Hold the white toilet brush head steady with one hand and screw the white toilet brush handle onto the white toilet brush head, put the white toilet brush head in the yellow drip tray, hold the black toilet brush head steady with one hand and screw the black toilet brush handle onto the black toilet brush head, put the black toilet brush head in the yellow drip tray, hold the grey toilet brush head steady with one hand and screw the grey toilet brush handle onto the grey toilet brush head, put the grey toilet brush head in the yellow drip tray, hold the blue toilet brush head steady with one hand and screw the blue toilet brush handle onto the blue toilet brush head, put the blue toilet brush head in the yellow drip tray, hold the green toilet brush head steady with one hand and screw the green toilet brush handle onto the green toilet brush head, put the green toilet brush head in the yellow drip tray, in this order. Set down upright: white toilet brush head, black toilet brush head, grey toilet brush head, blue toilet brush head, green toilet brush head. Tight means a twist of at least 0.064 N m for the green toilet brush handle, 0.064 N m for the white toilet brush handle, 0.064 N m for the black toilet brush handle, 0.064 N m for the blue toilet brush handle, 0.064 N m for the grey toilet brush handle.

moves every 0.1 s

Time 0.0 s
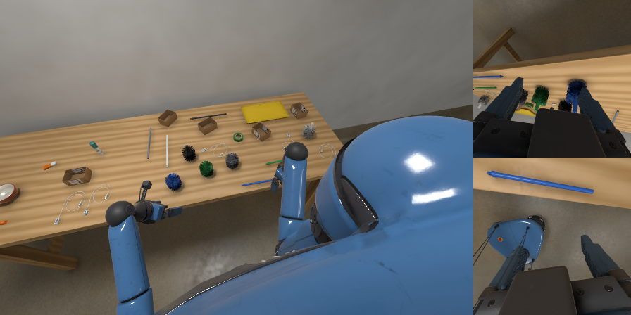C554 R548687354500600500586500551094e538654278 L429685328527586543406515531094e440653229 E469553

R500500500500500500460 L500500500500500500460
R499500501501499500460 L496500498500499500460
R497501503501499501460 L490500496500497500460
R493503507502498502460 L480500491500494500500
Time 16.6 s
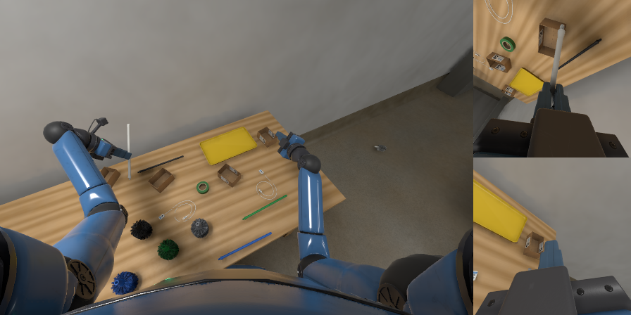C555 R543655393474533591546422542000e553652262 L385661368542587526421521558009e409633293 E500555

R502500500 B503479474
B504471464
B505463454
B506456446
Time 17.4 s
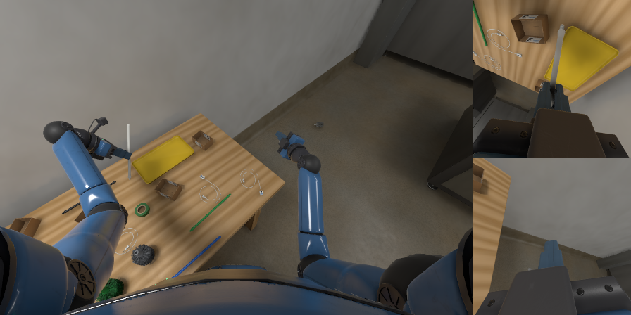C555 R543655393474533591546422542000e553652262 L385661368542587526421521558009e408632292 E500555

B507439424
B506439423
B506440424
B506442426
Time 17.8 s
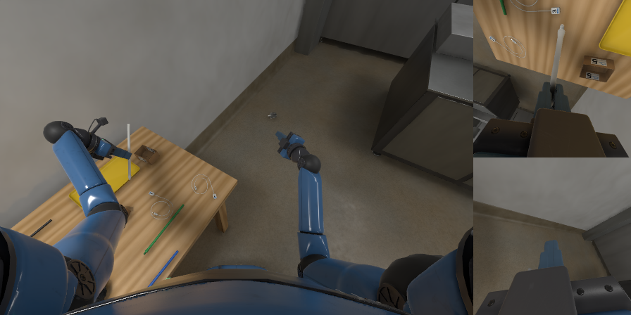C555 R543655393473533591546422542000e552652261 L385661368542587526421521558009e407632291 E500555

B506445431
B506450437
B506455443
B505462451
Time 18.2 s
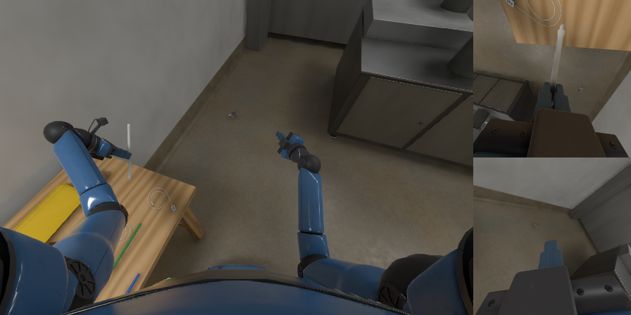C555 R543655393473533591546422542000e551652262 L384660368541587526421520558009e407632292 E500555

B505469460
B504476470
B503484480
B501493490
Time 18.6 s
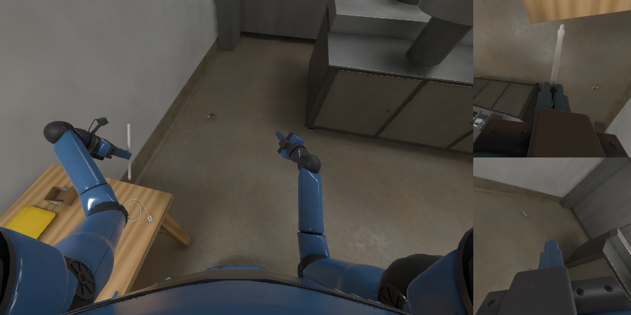C555 R542655393473533591547422542000e551652262 L384660368541587526421520558009e406633292 E500555

hold
hold
hold
hold
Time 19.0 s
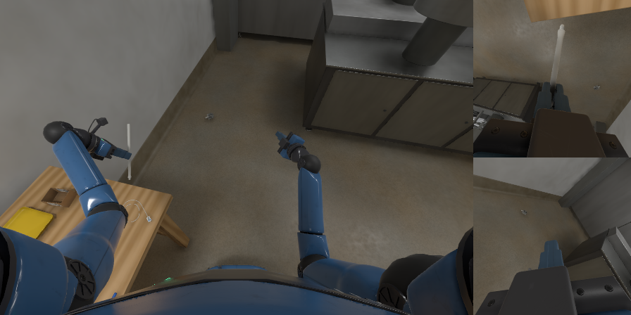C555 R543655393474533591546422542000e553652262 L385661368542587526421521558009e408633293 E500555

hold
hold
hold
hold
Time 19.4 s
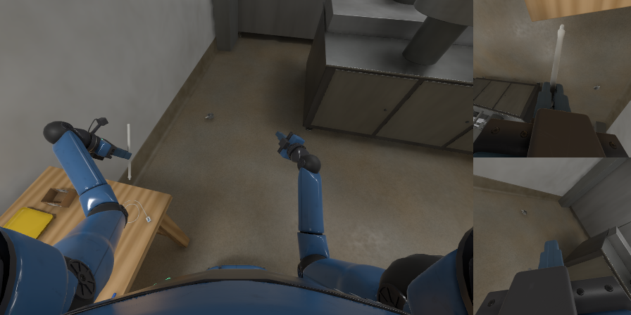C555 R543655393474533591546422542000e552652262 L385660368542587526421520558009e407633292 E500555

hold
hold
B501500500
B502499501
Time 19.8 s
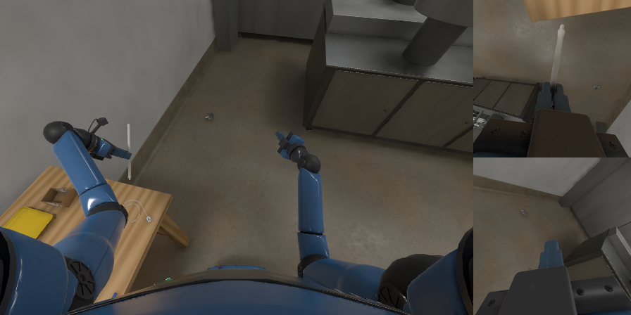C555 R543655393474533591546422542000e553652262 L385661368542587526421521558009e408633293 E500555

B503498501
B503498501
B504498502
B506498503
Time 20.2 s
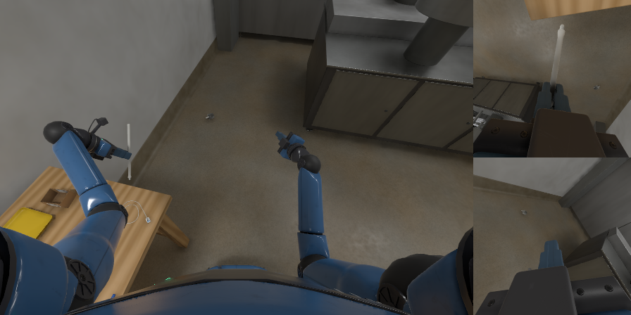C555 R543655393474533591546422542000e552652262 L385660368542587526421520558009e407633293 E500555

B507498503
B507497504
B508496504
B510496504
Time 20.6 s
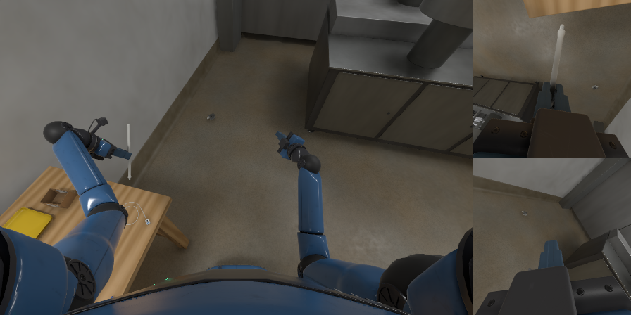C555 R543655393474533591546422542000e553652262 L385661368542587526421521558009e408633292 E500555

B511496505
B512495506
B512495506
B513495506
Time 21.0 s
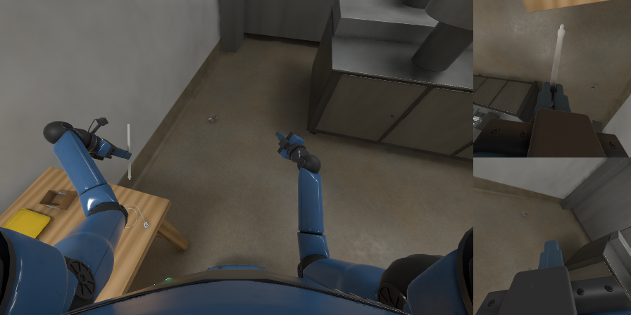C555 R543655393474533591546422542000e552652262 L385661368542587526421520558009e408633292 E500555

B514494506
B515493507
B516493508
B517493508
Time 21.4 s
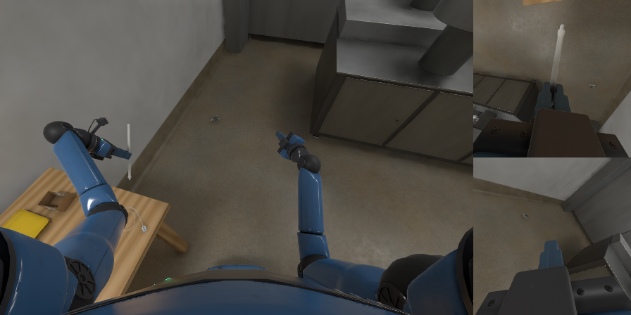C555 R543655393474533591546422542000e552652262 L385660368542587526421520558009e408633293 E500555

B518493508
B519493509
B520492510
B521491510
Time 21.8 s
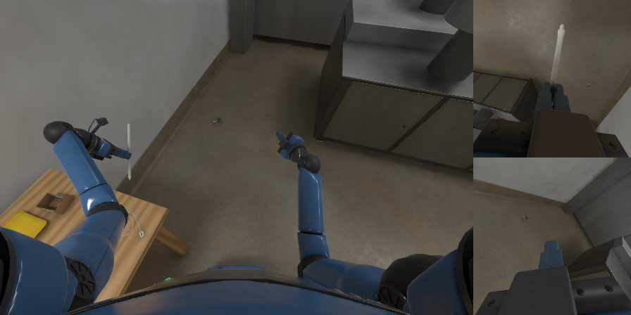C555 R543655393474533591546422542000e553652262 L385661368542587526421520558009e408633293 E500555

B521491510
B522491510
B523491510
B524491511
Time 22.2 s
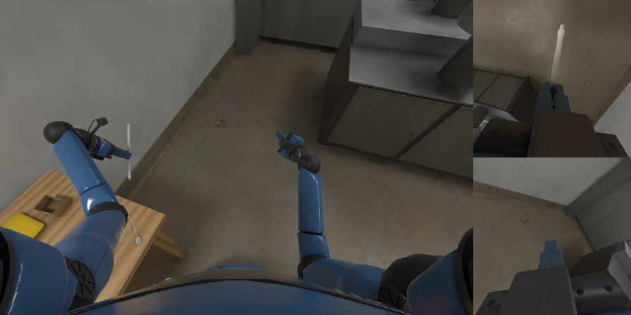C555 R543655393474533591546422542000e552652262 L385660368542587526421520558009e407633293 E500555

B525490512
B525489512
B526489512
B527490512
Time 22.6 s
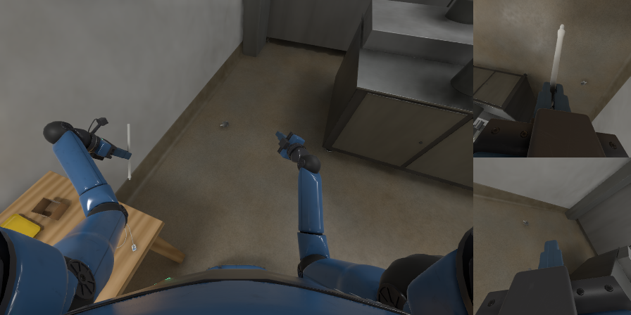C555 R543655393474533591546422542000e553652264 L385661368542587526421521558009e408633293 E500555

B528489513
B528489513
B529488514
B529488514
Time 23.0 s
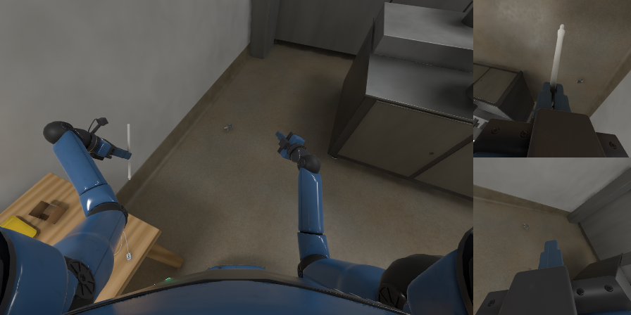C555 R543655393474533591546422542000e553652264 L385660368542587526421520558009e408633294 E500555

B530488514
B531488514
B531487515
B532487515
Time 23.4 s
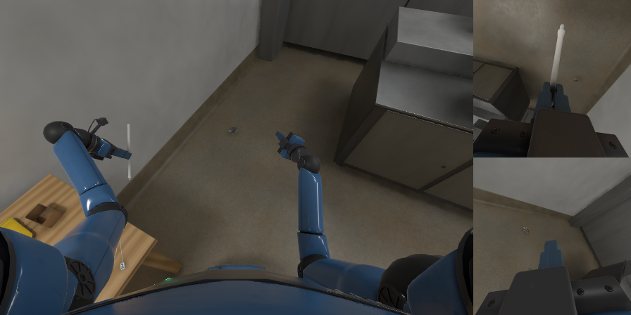C555 R543655393474533591546422542000e552652262 L385660368542587526421520558009e408633292 E500555

B533487515
B533487515
B533487516
B534486516
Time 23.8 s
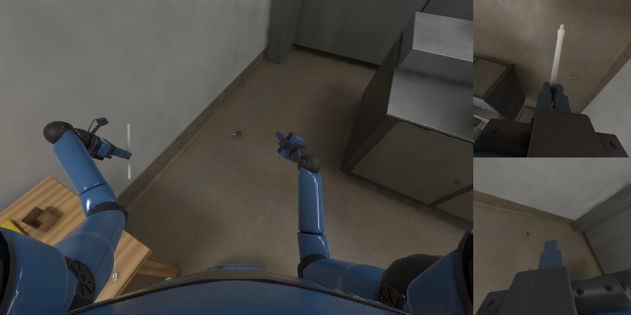C555 R543655393474533591546422542000e553652264 L385661368542587526421520558009e408633294 E500555

B534486516
B535486516
B536486517
B536486517
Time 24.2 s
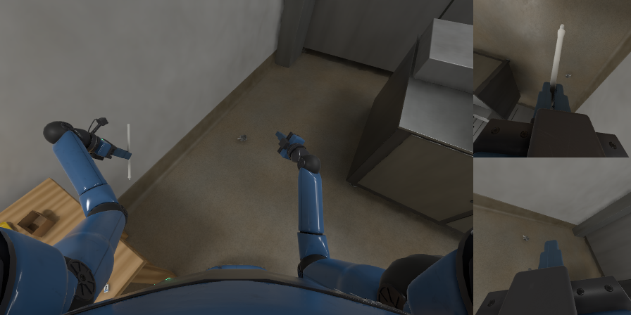C555 R543655393474533591546422542000e553652265 L385660368542587526421520558009e408633294 E500555

B536486517
B536485517
B536485517
B537485517
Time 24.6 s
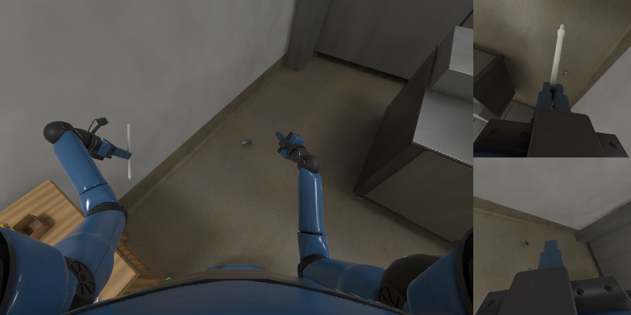C555 R543655393474533591546422542000e552652262 L385661368542587526421520558009e408633292 E500555

B537485517
B538485518
B538485518
B538485517
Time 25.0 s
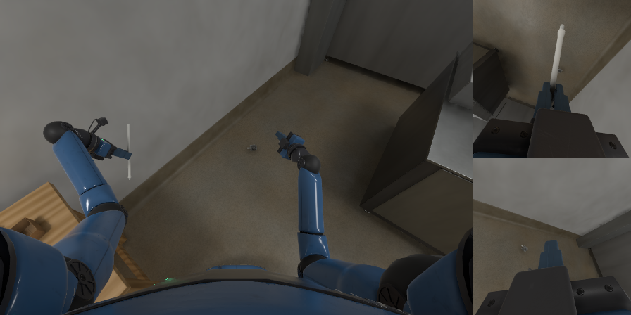C555 R543655393474533591546422542000e552652262 L385660368542587526421520558009e407633292 E500555

B538485517
B538485518
B538485518
B538485518
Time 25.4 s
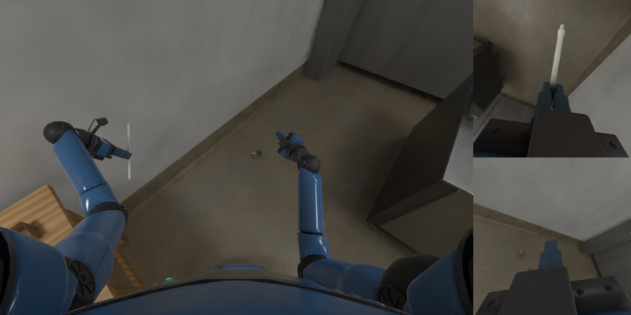C555 R543655393474533591546422542000e552652262 L385660368542587526421520558009e407633293 E500555

B538484518
B539484518
B539485518
B538485518
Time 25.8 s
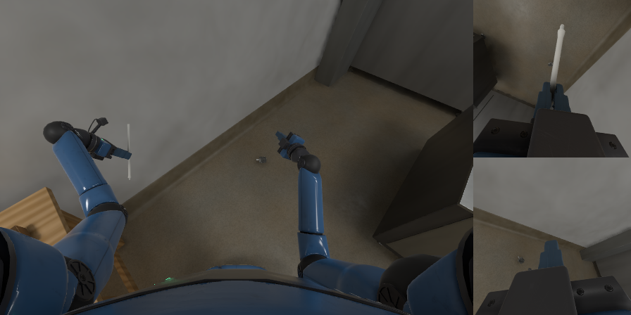C555 R543655393474533591546422542000e552652262 L385660368542587526421520558009e407633293 E500555

B538485518
B539485518
B538485518
B538484518
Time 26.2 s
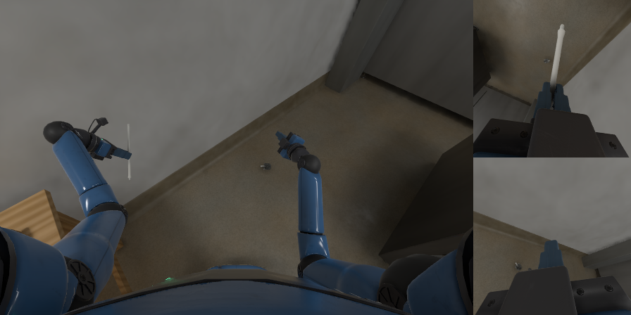C555 R543655393474533591546422542000e552652262 L385661368542587526421520558009e408633292 E500555

B538484518
B538485517
B537486517
B537485518
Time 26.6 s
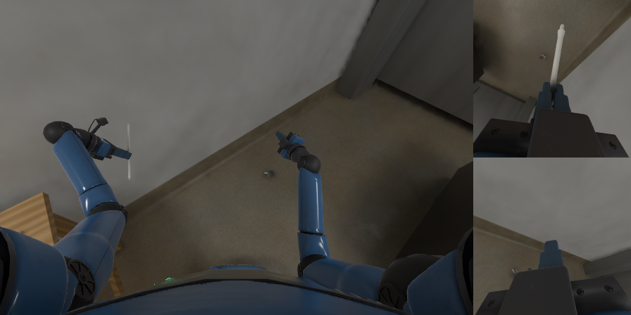C555 R543655393474533591546422542000e552652262 L385660368542587526421520558009e407633292 E500555

B537485518
B537485517
B536486517
B536486517
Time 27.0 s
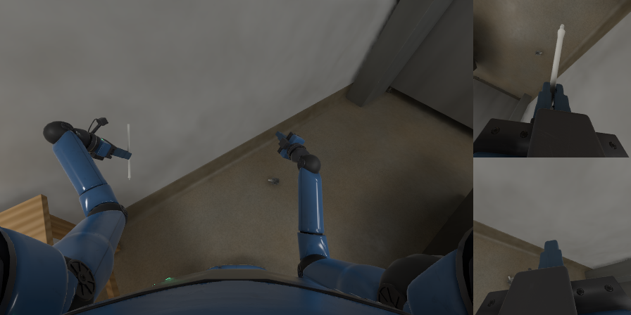C555 R543655393474533591546422542000e552652262 L385660368542587526421520558009e407633292 E500555

B536486516
B536485516
B535486516
B534486516
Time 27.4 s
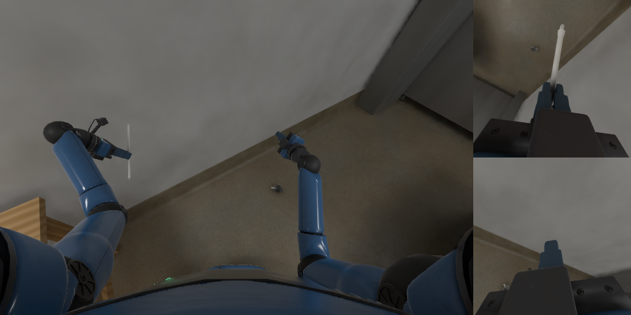C555 R543655393474533591546422542000e553652264 L385661368542587526421520558009e408633294 E500555

B534486516
B534487516
B533487516
B532487515
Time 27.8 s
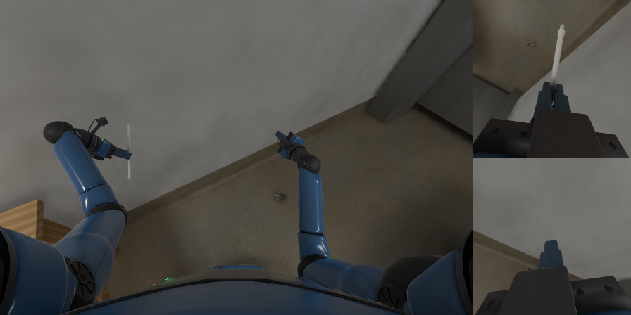C555 R543655393474533591546422542000e552652262 L385660368542587526421520558009e407633292 E500555

B532487515
B532487515
B531487515
B530488514
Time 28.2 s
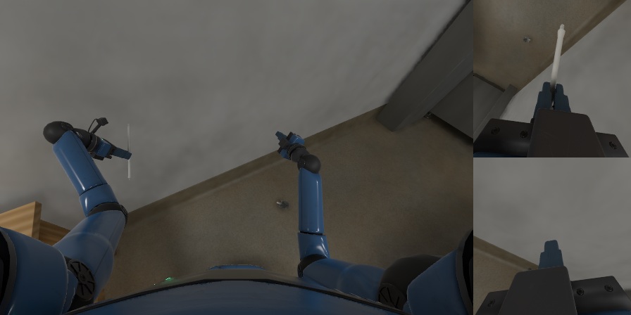C555 R543655393474533591546422542000e552652262 L385661368542587526421520558009e408633292 E500555

B529489513
B529489513
B528488514
B528488513
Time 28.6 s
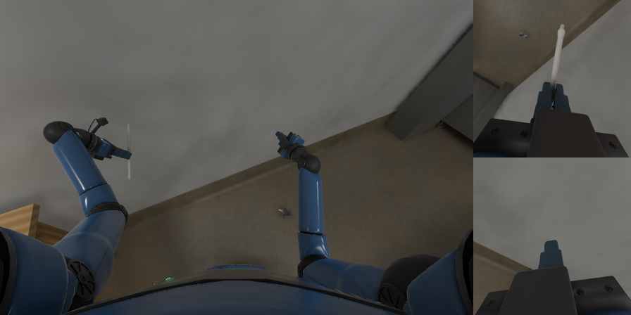C555 R543655393474533591546422542000e553652262 L385661368542587526421521558009e408633292 E500555

B527489512
B526490512
B525490512
B525490512
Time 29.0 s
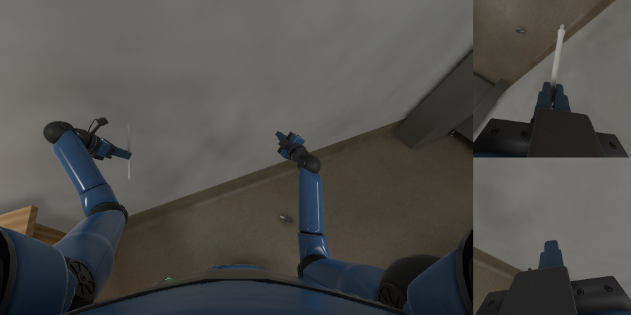C555 R543655393474533591546422542000e552652262 L385660368542587526421520558009e407633292 E500555

B524490512
B523491511
B522491510
B522491510
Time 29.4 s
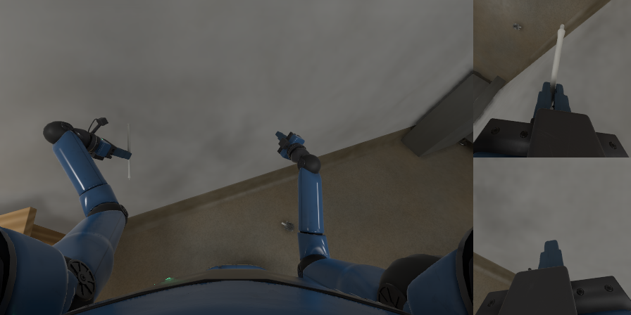C555 R543655393474533591546422542000e552652262 L385661368542587526421520558009e408633292 E500555

B521491510
B520492509
B519492508
B518493508
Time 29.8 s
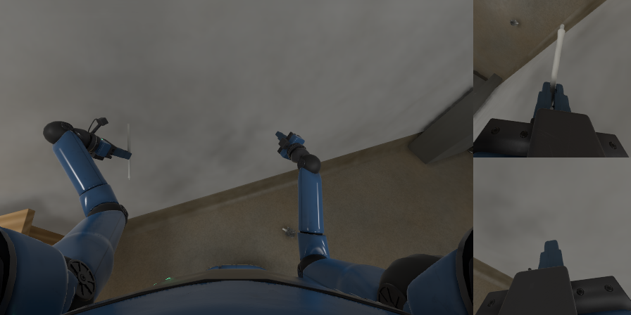C555 R543655393474533591546422542000e553652263 L385661368542587526421520558009e408633293 E500555

B517493508
B516493508
B515494508
B514494507
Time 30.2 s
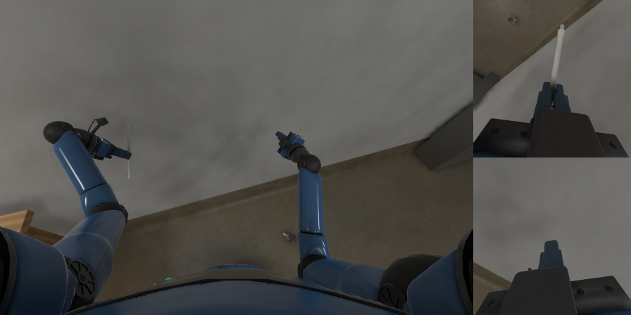C555 R543655393474533591546422542000e552652262 L385661368542587526421520558009e407633292 E500555

B513494506
B513495506
B512496505
B511496505
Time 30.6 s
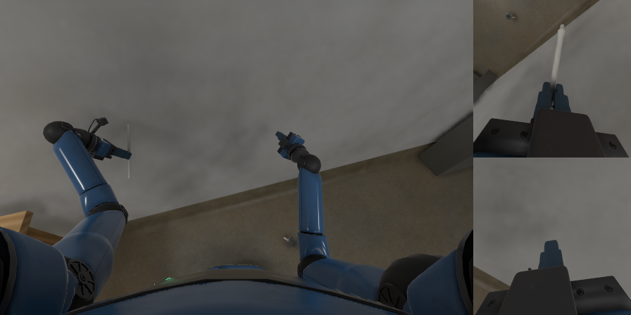C555 R543655393474533591546422542000e552652262 L385660368542587526421520558009e407633292 E500555

B509496505
B508496504
B508497503
B507497503
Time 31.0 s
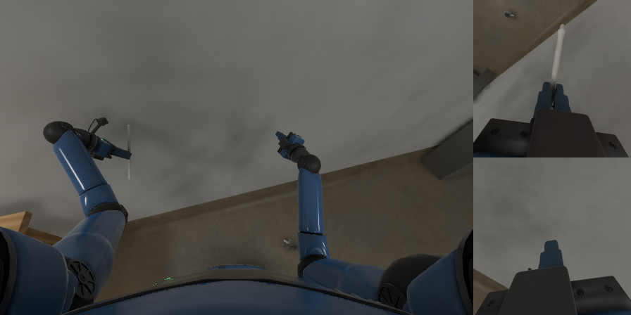C555 R543655393474533591546422542000e552652262 L385660368542587526421520558009e408633293 E500555

B506497503
B505498502
B504499502
hold
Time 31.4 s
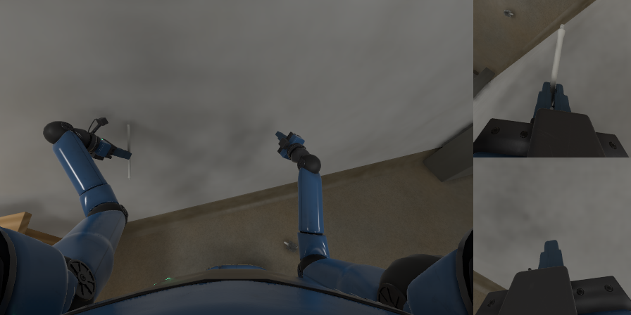C555 R543655393474533591546422542000e552652262 L385661368542587526421520558009e407633292 E500555

B501499501
hold
hold
hold
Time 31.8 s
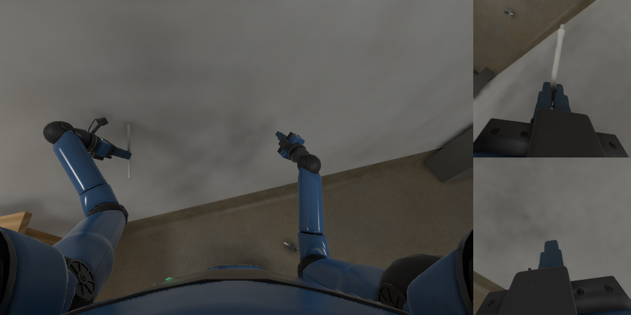C555 R543655393474533591546422542000e552652262 L385660368542587526421520558009e408633293 E500555

hold
hold
hold
R500502499 L500502499
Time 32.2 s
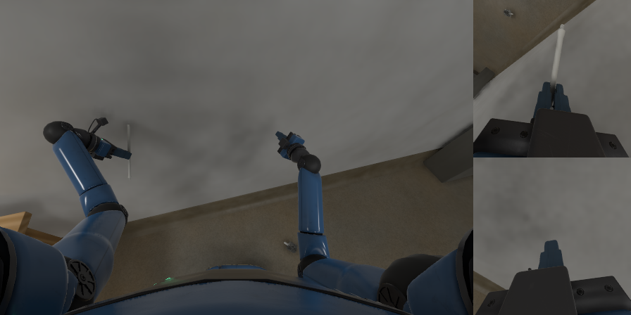C555 R543655393474533591546422542000e552652262 L385661368542587526421520558009e408633292 E500555

R500506500e500506500 L500506500e500506500
R500510500e500512501 L500509500e500511500
R500512500e500515500 L500512500e500514500
R500515500e500516500 L500515500e500516500
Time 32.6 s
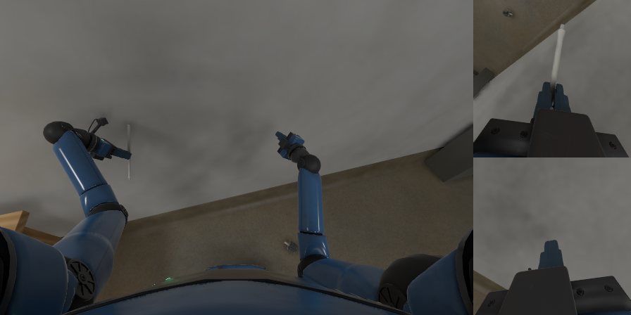C555 R543655393474533591546422542000e552652262 L385661368542587526421520558009e407633292 E500555

R500519500e500519500 L500519500e500519500
R500522500e500520500 L500522500e500521500
R500524500e500520499 L500524500e501521499
R500523499e500520499 L500523500e501520499
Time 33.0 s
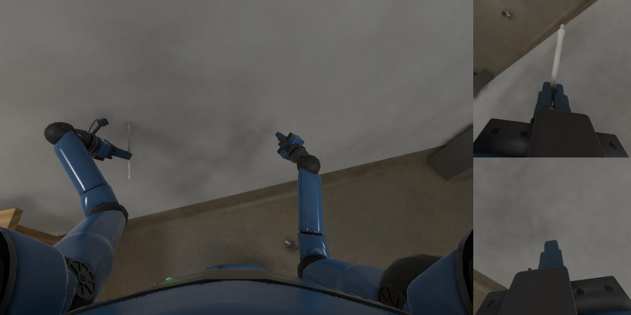C555 R543656393474533591546422542000e552653262 L385661368542587526421520558009e408634292 E500555

R500521499e500520499 L500521499e500520499
R501519500e500520500 L500519499e500520500
R501519500e500520501 L500519500e500520500
R500519500e500520500 L500519500e500520500
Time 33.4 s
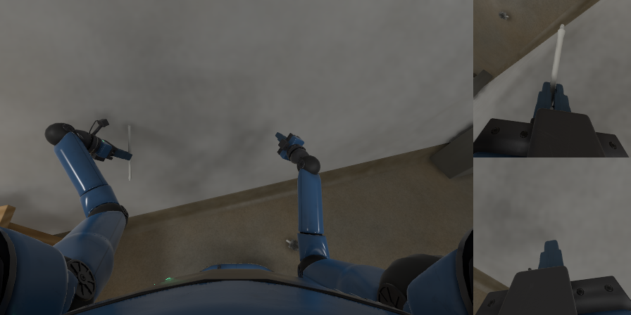C555 R543656393474533591546422542000e552652262 L385662368542587526421520558009e408633292 E500555

R500520500e500520500 L501520500e500520500
R500519500e500520500 L500519500e500520500
R500520500e500520500 L500519500e500520500
R500519500e500520500 L500519499e500520500
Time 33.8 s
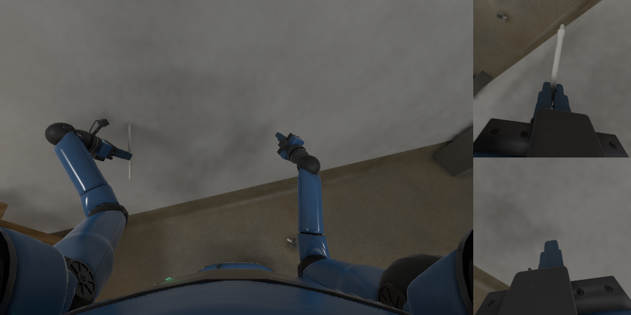C555 R543657393474533591546422542000e552652262 L385662368542587526421520558009e408633292 E500555

R500520499e500520500 L500520499e500520500
R500519499e500520500 L500520500e500520500
R500519500e500520500 L500519500e500520500
R500520500e500520500 L500520500e500520500
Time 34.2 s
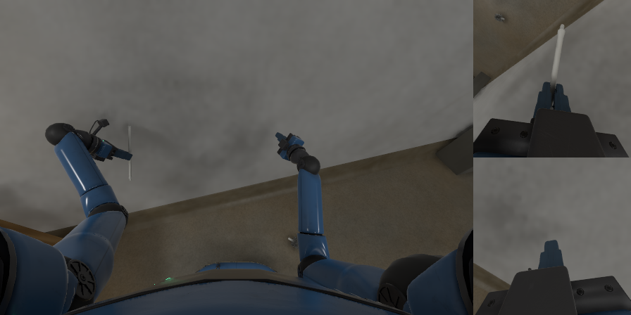C555 R543656393474533591546422542000e552652262 L385662368542587526421520558009e408633292 E500555

R500520500e500520500 L500520500e500520500
R500519500e500520500 L500519500e500520500
R500518500e500520500 L500518500e500520500
R500520500e500520500 L500519500e500520500
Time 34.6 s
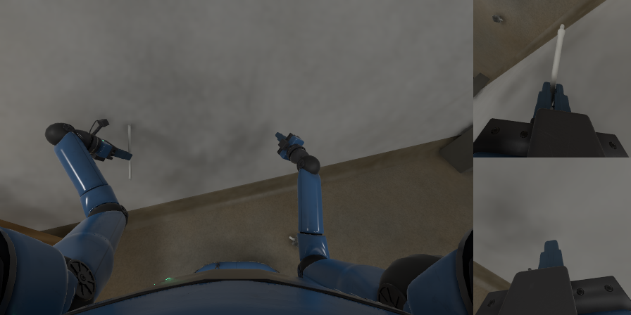C555 R543656393474533591546422542000e552652262 L385662368542587526421520558009e408633292 E500555

R500520500e500520500 L500519499e500520500
R500520499e500520500 L500520499e500520500
R500519499e500520500 L500520500e500520500
R500520500e500520500 L500520500e500520500
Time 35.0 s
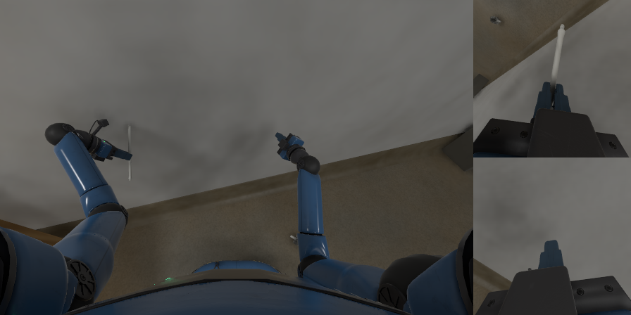C555 R543656393474533591546422542000e552652262 L385662368542587526421520558009e408633292 E500555

R500520500e500520500 L500520500e500520500
R500519500e500520500 L501519500e500520500
R501520500e500520500 L501519500e500520500
R501520500e500520500 L500519500e500520500
